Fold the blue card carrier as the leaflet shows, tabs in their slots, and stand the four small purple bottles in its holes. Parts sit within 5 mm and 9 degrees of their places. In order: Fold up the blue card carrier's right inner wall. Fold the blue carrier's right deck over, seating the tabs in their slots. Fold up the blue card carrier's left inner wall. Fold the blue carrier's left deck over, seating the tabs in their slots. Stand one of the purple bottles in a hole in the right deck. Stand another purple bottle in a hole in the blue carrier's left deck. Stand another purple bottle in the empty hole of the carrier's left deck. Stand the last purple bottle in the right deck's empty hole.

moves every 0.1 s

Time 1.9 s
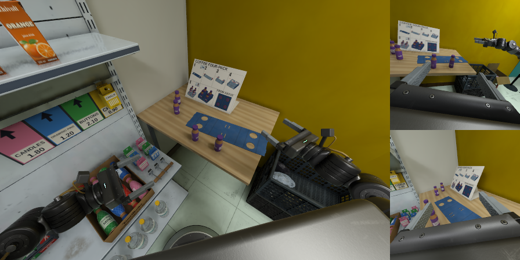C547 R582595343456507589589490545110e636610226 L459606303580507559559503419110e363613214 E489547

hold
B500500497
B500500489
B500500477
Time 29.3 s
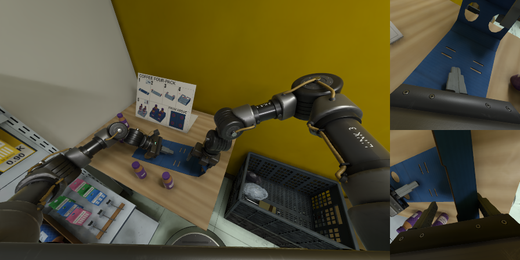C547 R502642328467594511589535471088e582550328 L470655352577564501500501400000e385604299 E501547

R466499512503500508500e487509503
R466499513504500512492e497514501
R468504511504500514500
R473509510504501513460
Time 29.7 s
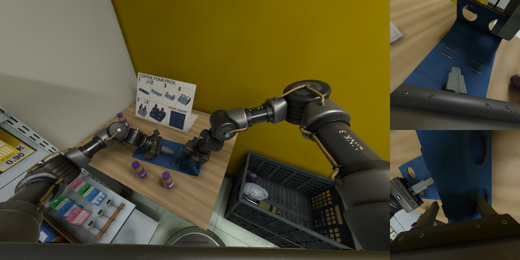C547 R490642333453587515583549473073e579555328 L470655352577564501500501400000e385604299 E501547

R485510506503501509460
R497507502501500504460
R505505499500500501490
R506505499500500500470
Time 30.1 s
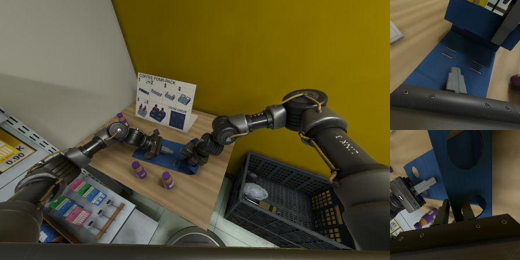C547 R489645333448584517580555474027e581561327 L470655352577563501500501400000e385604299 E501547

R507506498500500500500
R506505499
R504503500
hold
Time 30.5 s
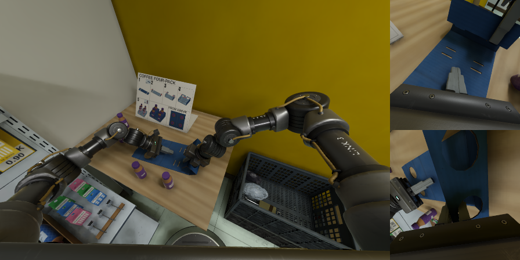C547 R490646332448584518579555474014e584563327 L470655352577563501500501400000e385604299 E501547

R501501501
hold
hold
hold
hold
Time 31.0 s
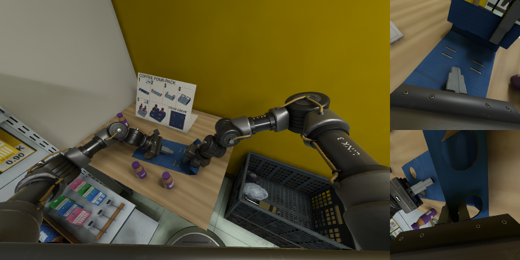C547 R491646332448583518579555474014e584563327 L470655352577563501500501400000e385604299 E501547

R497506502499500496500
R492512504497500492500
R487518506496500488500
R484521507496500487500
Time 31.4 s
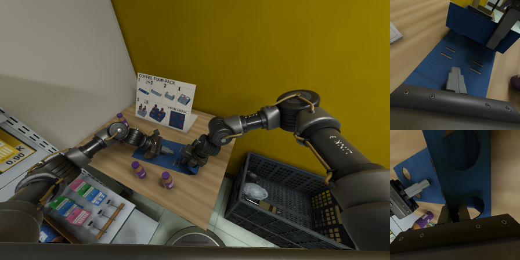C547 R488650333456588514584547473015e575562328 L470655352577564501500501400000e385604299 E501547

R484517507497500489500
R485510506498500493500
R490501505500500498500
R496495503501500503500
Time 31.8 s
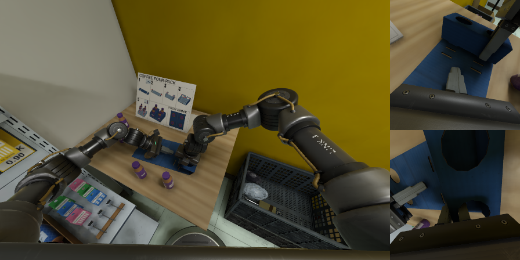C547 R484654335466593512589536471015e563561329 L470655352577564501500501400000e385604299 E501547

R504489500503500508500
R512484498503500512500e540497499
R516483496503500512500e544500497
R515486496503500510535e539502496
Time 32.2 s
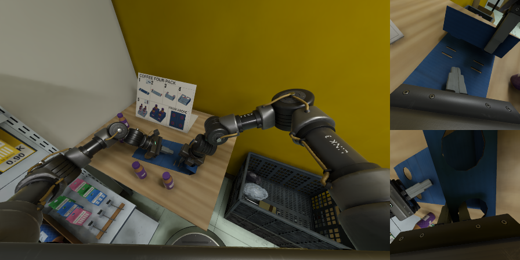C547 R487649334453587516583550473015e576562328 L470656352577563501500501400000e386604299 E501547

R507492498501500506500
R498494501
R493495502
R492496502
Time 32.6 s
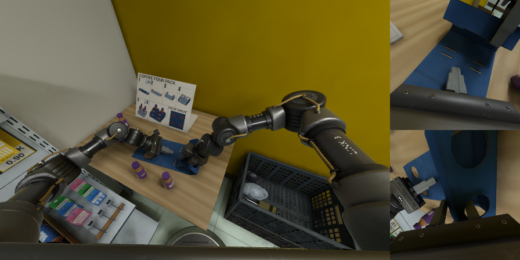C547 R488645333448584517580555474046e581562327 L470655352577563501500501400000e385604299 E501547

R498494501
R503491500
R507488499
R508487499
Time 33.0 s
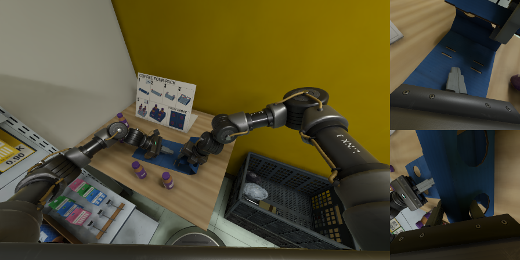C547 R488642333448584517580555474050e581559327 L470655352577563501500501400000e385604299 E501547

R505491499
R502496500
hold
hold
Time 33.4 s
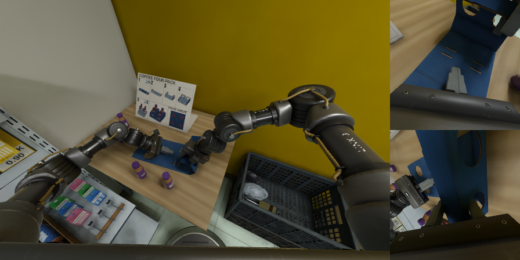C547 R490640333448584517580555474051e583558327 L470655351577563501500501400000e385604299 E501547

R500500501
R500500501500500500524
hold
hold
hold
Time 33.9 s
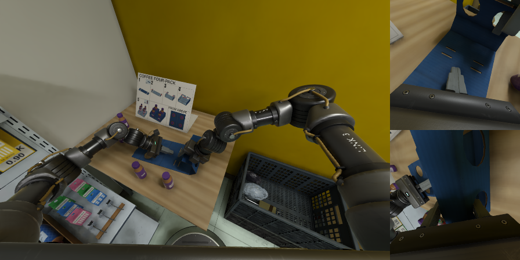C547 R490640333448584517580555474071e583558327 L470655352577564501500501400000e385604299 E501547

hold
hold
hold
hold
R506499499500500501515
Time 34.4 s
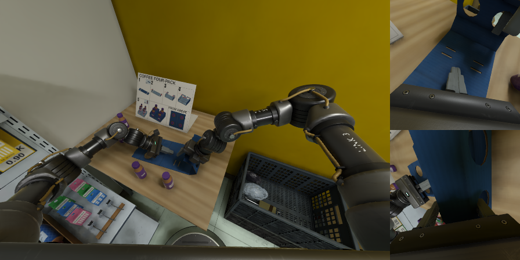C547 R490640333448584517580555474075e583558327 L470655352577563501500501400000e385604299 E501547

R513496497500500502500
R518488496501500503500
R518480496501500503500
R518474496501500503500
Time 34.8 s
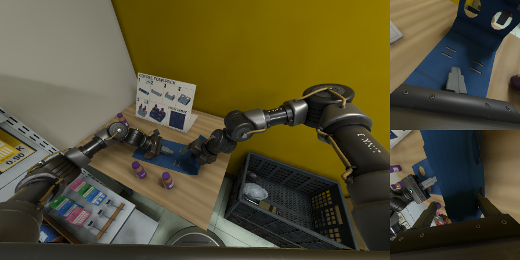C547 R496634331445581518577558475090e591556325 L470655352577563501500501400000e385604299 E501547

R518473495501500503500e525479493
R518472495501500503500
R517472495500500503500
R512482497
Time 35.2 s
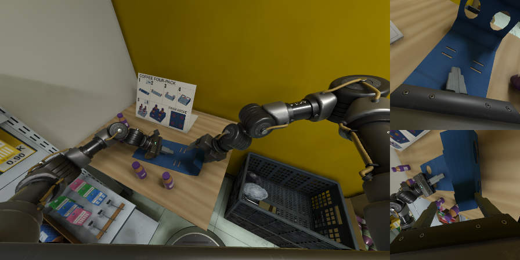C547 R504623328441579519575562476090e602548322 L470656352577563501500501400000e385604299 E501547

hold
hold
R498501502500500500500
hold
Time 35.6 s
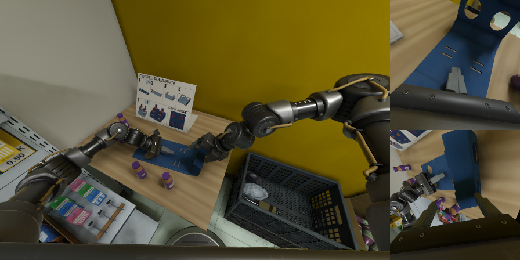C547 R504622328441579519575562476090e604547321 L470656352577563501500501400000e386604299 E501547

hold
hold
R509508498500500501478
R518515496500500501460
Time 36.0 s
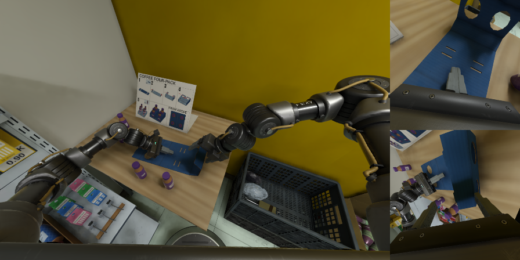C547 R506624327441578520574562476090e605548320 L470656352577563501500501400000e386604299 E501547

R525520494501501502460
R523519495501501502460
R511518497500500502469
R497516502
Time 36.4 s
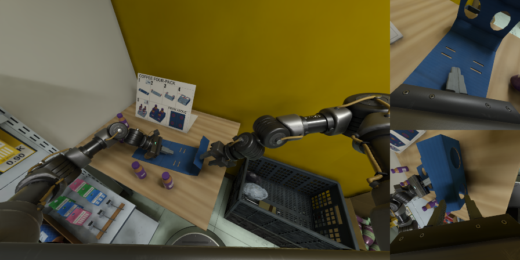C547 R512631325439576520573564476042e614557315 L470656352577564501500501400000e385604299 E501547

R485514506500500499500
R480510507500500498500
R479508508499500497500e472496515
R479509508498500496500
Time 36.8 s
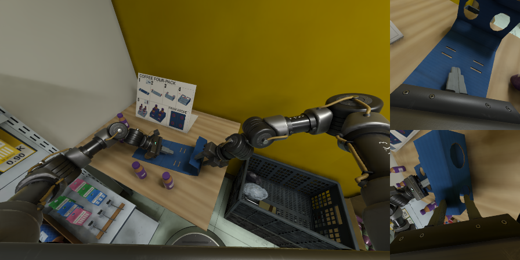C547 R506635328441578520574562476042e607559319 L470656352577564501500501400000e385604299 E501547

R479510508498500496500
R479512508499500496500
R480515507499500496500
R482518507499500495500
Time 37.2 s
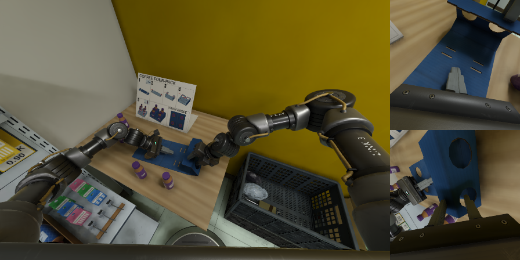C547 R497641330446582518578557475042e592560325 L470656352577563501500501400000e385604299 E501547

R485520506498500495500
R488520505498500496467
R492515504
R496507503
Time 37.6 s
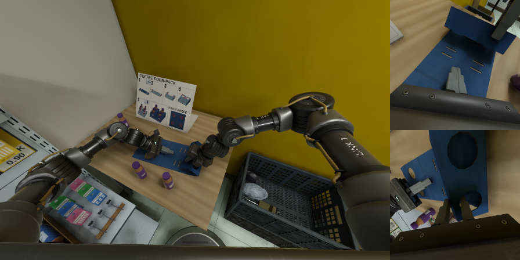C547 R493646332449584517580554474017e587563326 L470656352577563501500501400000e386604299 E501547

R498501502500500499500
R498499502
R497499502
R497499502
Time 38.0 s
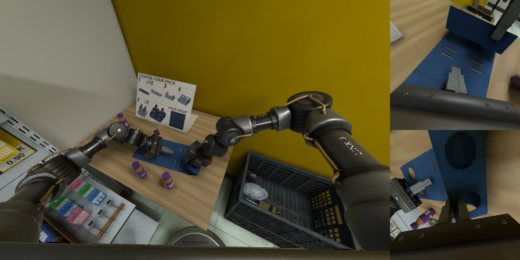C547 R493646332450585517581553474015e585562327 L470656352577564501500501400000e385604299 E501547

hold
hold
hold
R498501502499501496500
R496500503497500491500
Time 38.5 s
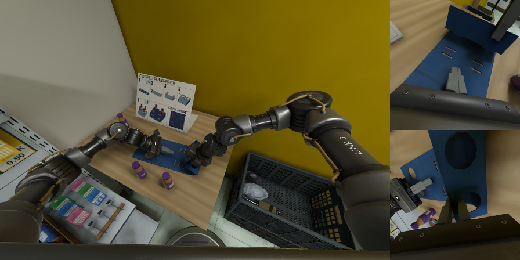C547 R492645332451586516581552474015e583562327 L470656352577564501500501400000e385604299 E501547

R493500503495500485500
R491501504495500482500
R487503506495500481500
R483505507495500482500e435482497
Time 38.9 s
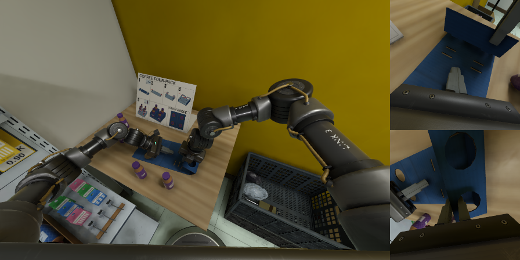C547 R489646333471595510591531471015e565554329 L470656352577563501500501400000e385604299 E501547

R481508508495500483500e437490494
R481511508496500485500
R484512507497500490500
R489511505498500493500
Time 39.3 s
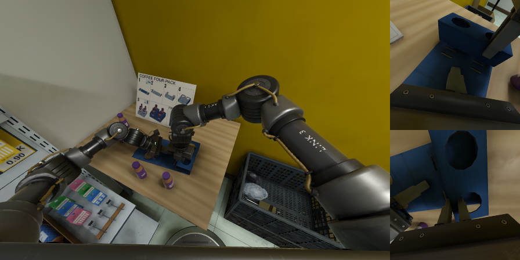C547 R482649335491600503595510470015e543552326 L470655352577563501500501400000e386604299 E501547

R495509503498500495500
R498507502499500495500
R500505501499500495500
R502505501499500495500
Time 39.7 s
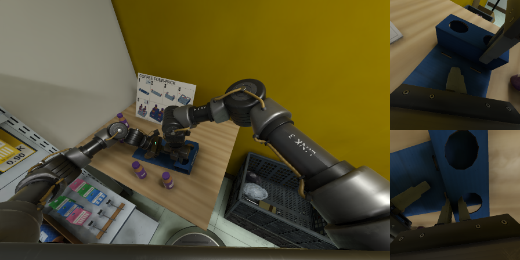C547 R481650336497600502595503469015e535553324 L470656352577564501500501400000e385604299 E501547

R503505500498500496500
R505505500498500496500
R506505500498500496500
R506505499498500495500
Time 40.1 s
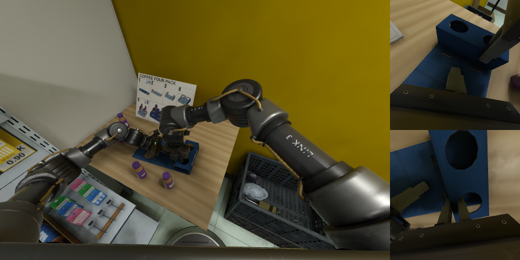C547 R481650336500600500595500469015e534553323 L470655352577563501500501400000e386604299 E501547

R506505499498500495500
hold
R502507501500500499500
R498507502501500503500
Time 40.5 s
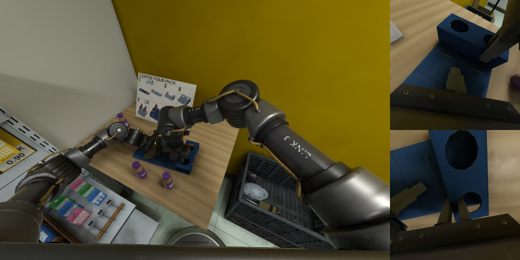C547 R482651335503600499595497470015e532553323 L470655352577563501500501400000e386604299 E501547

R498507502501500504500
hold
hold
hold
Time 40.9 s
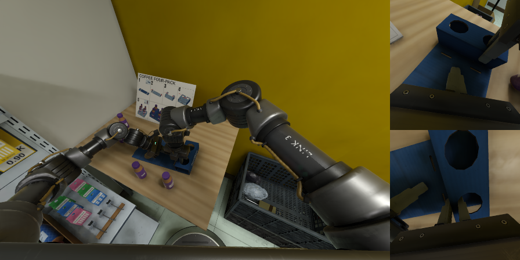C547 R481651336501600500595499470015e533553323 L470655352577564501500501400000e385604299 E501547

R500503501500500501510
R501500501500500500508
R501494501 L499503499
R501486501 L499497499
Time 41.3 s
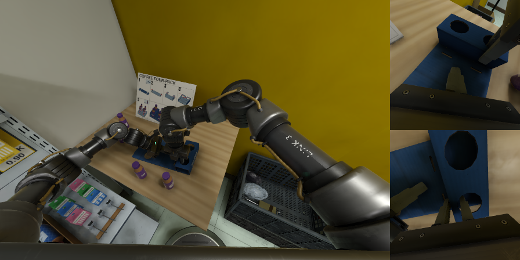C547 R482650335501600500595499470023e534552323 L470655351577564501500501400000e385604299 E501547

R500474501 L500486499
R500466500 L500475500
R501469499 L500476499
R500478498 L500483499
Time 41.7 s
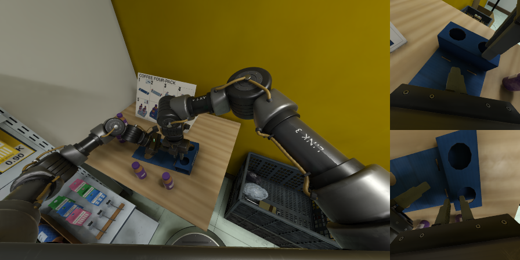C547 R482639335501600501595499470023e536545323 L470648351576565500500501400000e384601299 E501547

R500489500 L500492500
L500497501
hold
hold
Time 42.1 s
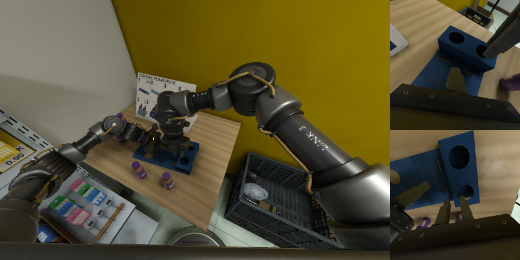C547 R482636335501600500595499469023e536543323 L470646351576565500500500400000e383600300 E501547

hold
hold
hold
R500500499
hold
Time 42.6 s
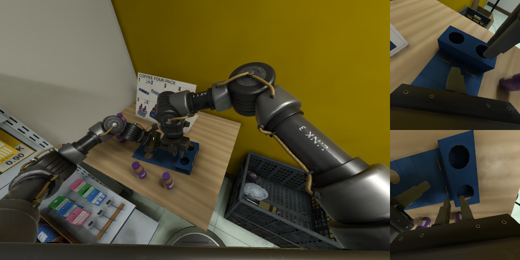C547 R482636335501600500595499470023e536543323 L470646351576565500500500400000e383600300 E501547

hold
hold
R500498499 L500498500
R500492500e500490500 L500493500e501493500
R500484500e500481500 L500484500e501485500
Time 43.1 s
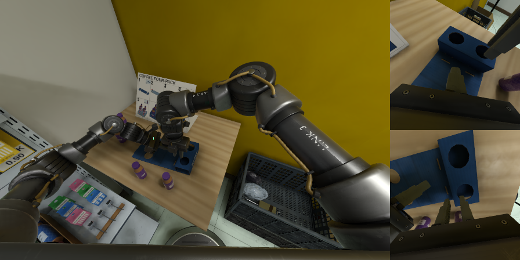C547 R482636335501600500595499470023e536542323 L470646351576565500500500400000e383600300 E501547

R501476500e500475500 L500476500e501478500
R501472498e501474500 L501471499e499475501
R501473499e501475500 L501473499e499476501
R500477500e500477500 L500477500e500478500
